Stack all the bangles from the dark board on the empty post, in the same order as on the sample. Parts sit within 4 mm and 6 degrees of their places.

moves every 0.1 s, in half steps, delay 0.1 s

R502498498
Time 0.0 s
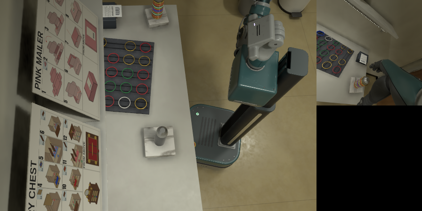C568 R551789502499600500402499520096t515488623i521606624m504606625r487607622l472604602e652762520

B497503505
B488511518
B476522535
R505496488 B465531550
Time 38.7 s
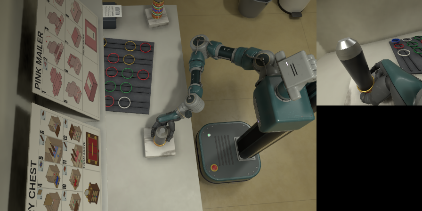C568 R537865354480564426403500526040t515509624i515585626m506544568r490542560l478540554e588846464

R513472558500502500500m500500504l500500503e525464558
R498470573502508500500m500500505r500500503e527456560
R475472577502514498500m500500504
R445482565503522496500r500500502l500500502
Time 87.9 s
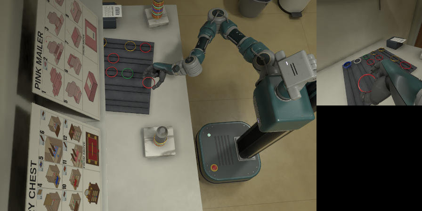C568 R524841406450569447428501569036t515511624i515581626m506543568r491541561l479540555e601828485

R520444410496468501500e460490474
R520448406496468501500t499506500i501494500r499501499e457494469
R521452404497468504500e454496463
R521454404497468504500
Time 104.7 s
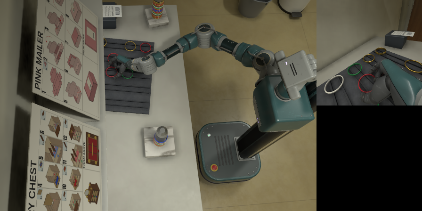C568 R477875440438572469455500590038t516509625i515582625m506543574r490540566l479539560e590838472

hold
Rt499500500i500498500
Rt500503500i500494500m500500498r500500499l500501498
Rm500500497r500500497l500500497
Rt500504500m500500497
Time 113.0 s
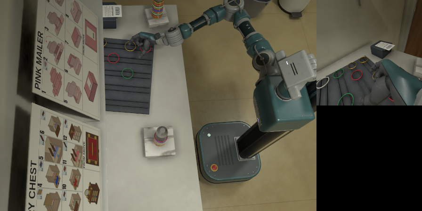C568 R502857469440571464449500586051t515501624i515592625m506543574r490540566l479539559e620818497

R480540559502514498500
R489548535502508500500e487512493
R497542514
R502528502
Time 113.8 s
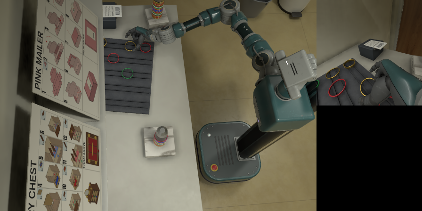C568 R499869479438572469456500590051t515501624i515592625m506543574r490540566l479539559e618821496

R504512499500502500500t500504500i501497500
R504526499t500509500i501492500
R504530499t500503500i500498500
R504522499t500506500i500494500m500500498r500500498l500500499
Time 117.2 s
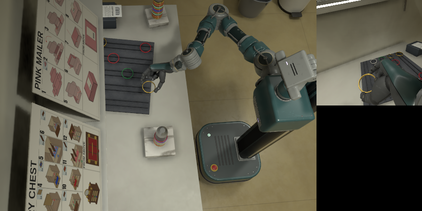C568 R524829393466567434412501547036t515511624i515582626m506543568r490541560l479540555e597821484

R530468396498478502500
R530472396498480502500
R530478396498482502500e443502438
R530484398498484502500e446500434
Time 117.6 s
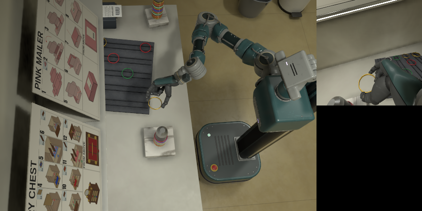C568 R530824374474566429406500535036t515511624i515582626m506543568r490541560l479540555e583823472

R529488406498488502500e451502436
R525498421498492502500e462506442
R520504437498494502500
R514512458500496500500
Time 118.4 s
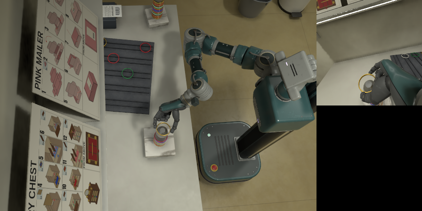C568 R536825351480565426403500526036t515511624i515582626m506543568r490541560l479540555e573825456

hold
R501508496
R499522496
R499534496
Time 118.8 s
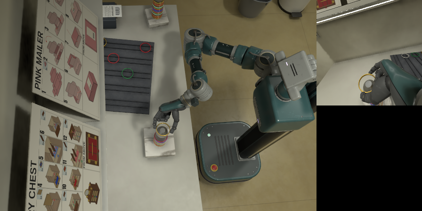C568 R536828350480565426403500526036t515511624i515582626m506543568r490541560l479540555e574826456

R502544498
R504552503
R505556505e519526516
R504554503e518524514
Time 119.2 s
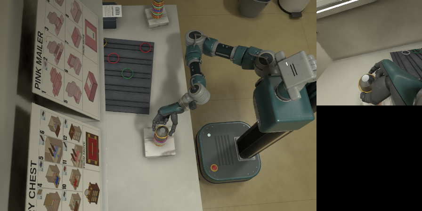C568 R536838351480565426403500526036t515511625i515582626m506543568r490541560l479540555e577832458

R502550498e516526511
R502540498e513522507
R502532498e511516506
R502524498e507512503
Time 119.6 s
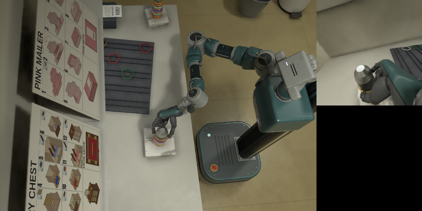C568 R536847351480565426403500526036t515511625i515582626m506543568r490541560l479540555e580837459

R502516498e506508503
hold
hold
R502500498
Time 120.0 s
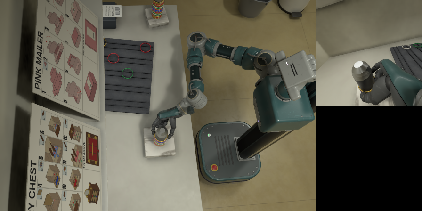C568 R536849351480565426403500526036t515511625i515582626m506543568r490541560l479540555e580838460

hold
hold
hold
R502498500t500503500i500497500
R504498503t499500500i500499500
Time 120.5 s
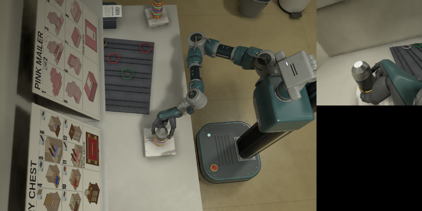C568 R536850351480565426403500526036t515511625i515582626m506543568r490541560l479540555e580838460

R504498503t500499500i500501500
R505500507t500498500i500502500
R507496516t500498500i500503500
R510492531t500497500i500503500
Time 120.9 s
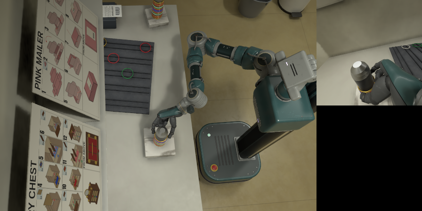C568 R537849353480565426403500526038t515510625i515583626m506543568r490541560l479540555e582838462

R510488551t500492500i500508500m500500502r500500502l500500502
R505488570500502502500m500500504r500499504e544474568
R487496587500510500500m500500505r500499504l500500503e551470571
R470504594502518498500m500500504e551472565
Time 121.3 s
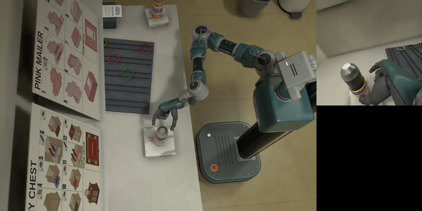C568 R537847368478564427404500529050t515502625i515591626m506543572r490540564l479540557e590833475

R455510595502524498500r500500502l500500502e545478550
R449512594502530498500e537484538
R449514594505534497500m500500501e529488528
R450512592505536497500l500499501e522490521
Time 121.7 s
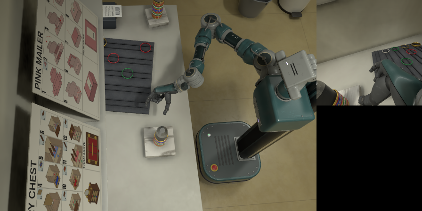C568 R527850386466566433411501545051t515502625i515592626m506543574r490540565l478540559e598829483

R450512590504538499500e516492513
R450512590504540499500
R450514590505540497500
R448512592505538497500l501500500
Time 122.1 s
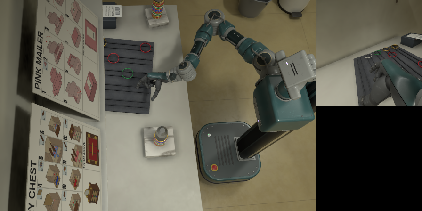C568 R513853409449569448429501571051t515502625i515592626m506543574r490540566l478539559e600828485

R448512592505536497500
R450514590504534499500e498496500
R453522585504528499500e498496500
R456528577502524498500
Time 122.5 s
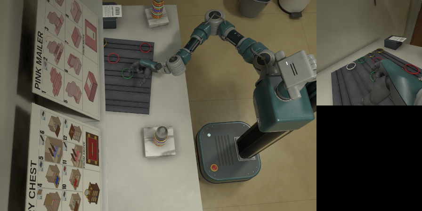C568 R503856427440571462447500584051t515502625i515592626m506543574r491540566l479539559e600828485

R469540555502516498500
R482550531502510500500
R493544513
R500532502
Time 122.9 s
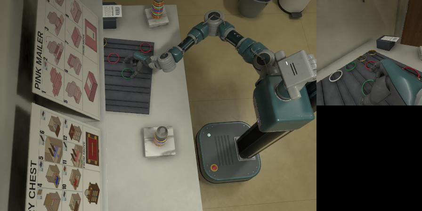C568 R496866438437572469456500590051t515502625i515592626m506543574r491540566l479539559e600831484

R502516498
hold
hold
hold
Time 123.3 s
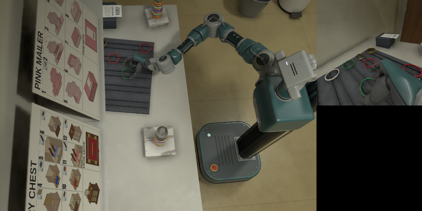C568 R496869439437572470456499590051t515502625i515592626m506543574r491540566l479539559e601832484

R502512498t500505500i500496500
R504526499500500498500t500510500i500490500
R504530499t500503500i500498500m500500499
R502522498t500504500i500496500m500500497r500501498l500500498
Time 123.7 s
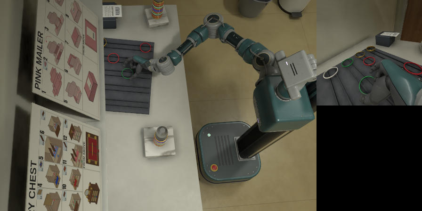C568 R497874439438572470456500590042t515508625i515586626m506543574r491540565l479539559e601834483

R502512498i500498500m500501500r500500501l500500501
Rt500503500m500500501l500500501
Rt500503500i500497500l500500501
Rt500500499i500499500
Rt500504500i500495500m500500498r499500498l500500498
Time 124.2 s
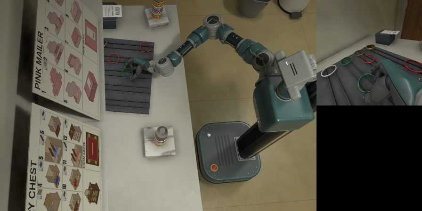C568 R497875439438572470456500590038t515510625i515583626m506543574r491540566l479539560e601834483

Rm500500497r500500497l500500497
R502498498t501505500i501495499m500500497r500500497
Rt501506500m500500497r500500497l501500497
R502496498t500506500i501495500m500500497r500500497
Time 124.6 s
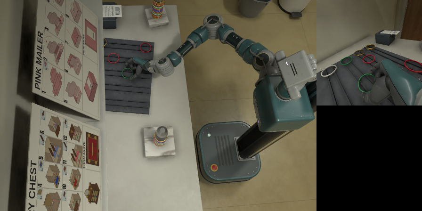C568 R497875439438572470456500590036t515511625i515581625m506543571r490540563l479539557e601834483

R502484498m500500497r500501498l500501498e499488504
R503468494r500501498
R507446487500496500500
R512430478498492502500
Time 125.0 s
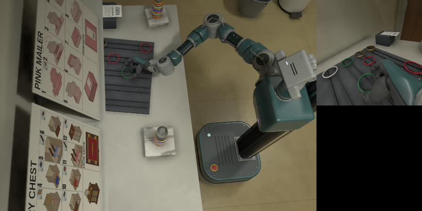C568 R497871438438572469456500590036t515512625i515582626m506544568r490541561l479540555e601832484

R521422457498488502500
R529424436498482502500
R536432419498478502500e490480500
R540440412498474502500e488484498
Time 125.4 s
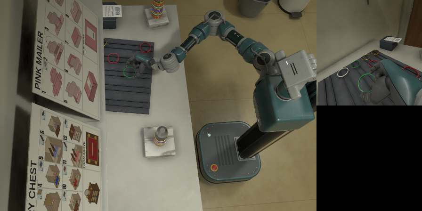C568 R502855428441571462446501584036t515512625i515582626m506543568r490541560l479540555e599828485

R542444410498472502500e487488495
R540446410497470504500e485488493
R540444410495470503500
R540446410496468501500
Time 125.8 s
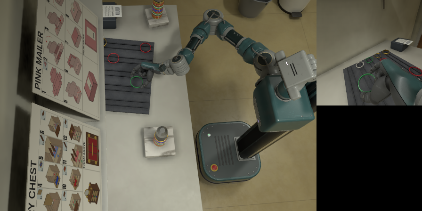C568 R510843408449569449430501571036t515511625i515582626m506543568r490541560l479540555e596825483

R540446410498468502500
R540448408497468504500
R543452406495468503500e472490478
R543456406495470503500e467488471
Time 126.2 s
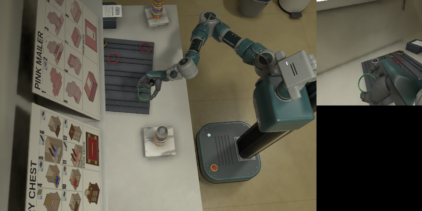C568 R519832388461567437415501553036t515511625i515582626m506543568r490541560l479540555e589824477

R543458404497472504500
R544464401498474502500t501505499r499501499
R543474402498476502500
R540484408498480502500e461500448
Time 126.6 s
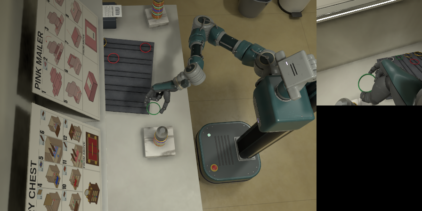C568 R529824368474565429406500535036t515512624i515582626m506543568r490541560l478540555e580823467

R535494423498486502500e469500451
R528502438498492502500e476506457
R520512459e487510473
R513518476500498500500e495512485
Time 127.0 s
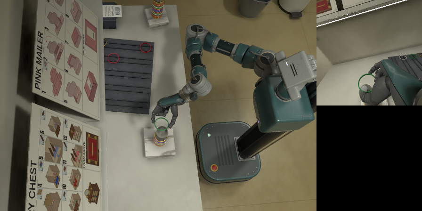C568 R536823352480564426404500527036t515512624i515582626m506543568r490542560l478540555e574824458

R508512491500498500500
hold
R502498498
hold
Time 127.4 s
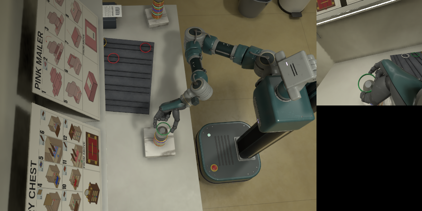C568 R537825351480564426403500526036t516512624i515582626m506543568r490542559l478540555e574825457

hold
hold
R500510498
R499522496
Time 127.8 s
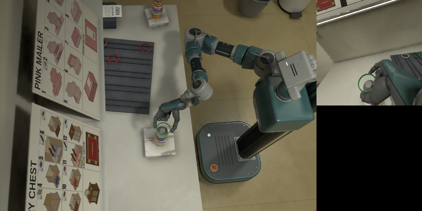C568 R536826351480564426403500526036t516512624i515582626m506543568r490542559l478540555e574825457

R499534496
R502542498
R504548501
R504552501e516524513
